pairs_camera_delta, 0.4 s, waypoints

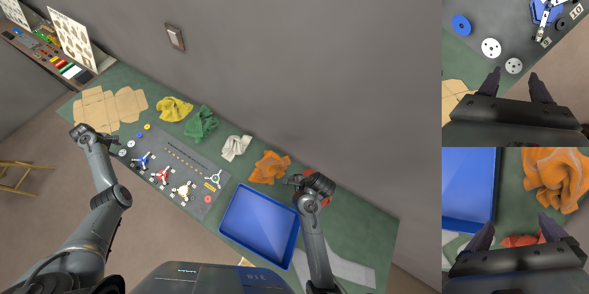R 339 205 698, 0 36 93, 7 -93 36, 94. L -593 15 830, 1 36 93, -6 93 -36, 59. Base. Camera 869, 0 -36 -93

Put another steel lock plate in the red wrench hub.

R: position x=+1 y=+1 z=+0 rotation rx=-0.1 ry=+0.1 rz=+0.0 | L: position x=-7 y=+3 z=+21 rotation rx=+0.1 ry=-0.3 rz=+0.2 | base forward=+0 left=+0 turn_left=+0.0
